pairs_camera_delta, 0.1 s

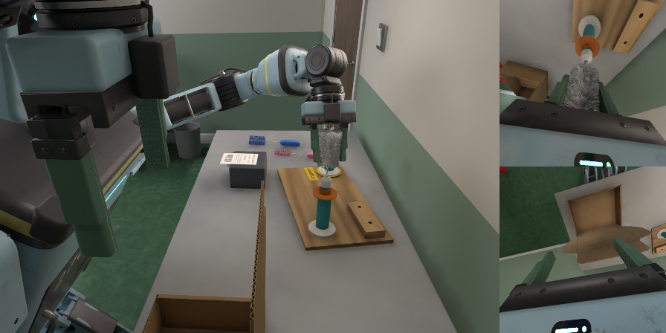R -93 18 277, 3 88 47, 9 -47 88, 110. L 178 -22 782, 4 100 4, 100 -4 2, 48. Base. Camera 576, -2 -88 -47

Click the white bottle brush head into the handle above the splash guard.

R: position x=+0 y=+0 z=+0 | L: position x=+0 y=+1 z=+1 grip=+26 | base forward=+0 left=+0 turn_left=+0.0
